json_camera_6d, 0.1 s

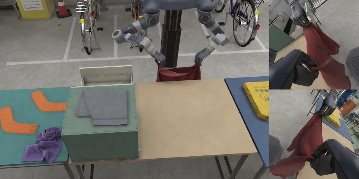R 196 -195 1905, 2 70 71, 99 9 -12, 0, tips 15 44 122, 20 58 125, 5 57 124, -13 53 122, -27 54 109. L 513 -214 1913, 2 70 71, 96 -21 17, 0, tips 17 -44 121, 21 -59 125, 4 -58 125, -12 -53 122, -28 -55 109. Base. Camera 2181, -2 -70 -71
{"right": {"position": [0.196, -0.195, 1.905], "rotation": [0.148, -0.706, 0.693, 0.989, 0.092, -0.118], "gripper": 0.000, "thumb": [0.015, 0.044, 0.122], "index": [0.020, 0.058, 0.125], "middle": [0.005, 0.057, 0.124], "ring": [-0.013, 0.053, 0.122], "little": [-0.027, 0.054, 0.109]}, "left": {"position": [0.513, -0.214, 1.913], "rotation": [-0.268, -0.682, 0.681, 0.963, -0.206, 0.173], "gripper": 0.000, "thumb": [0.017, -0.044, 0.121], "index": [0.021, -0.059, 0.125], "middle": [0.004, -0.058, 0.125], "ring": [-0.012, -0.053, 0.122], "little": [-0.028, -0.055, 0.109]}, "base": [0.000, 0.000, 0.000]}

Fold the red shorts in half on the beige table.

{"right": {"position": [0.196, -0.185, 1.909], "rotation": [0.151, -0.703, 0.695, 0.988, 0.094, -0.120], "gripper": 0.000, "thumb": [0.017, 0.058, 0.116], "index": [0.021, 0.047, 0.121], "middle": [0.004, 0.053, 0.123], "ring": [-0.013, 0.052, 0.121], "little": [-0.027, 0.054, 0.109]}, "left": {"position": [0.515, -0.204, 1.917], "rotation": [-0.270, -0.679, 0.682, 0.962, -0.208, 0.174], "gripper": 0.000, "thumb": [0.018, -0.056, 0.116], "index": [0.020, -0.048, 0.121], "middle": [0.004, -0.052, 0.122], "ring": [-0.012, -0.053, 0.122], "little": [-0.028, -0.055, 0.109]}, "base": [0.000, 0.000, 0.000]}
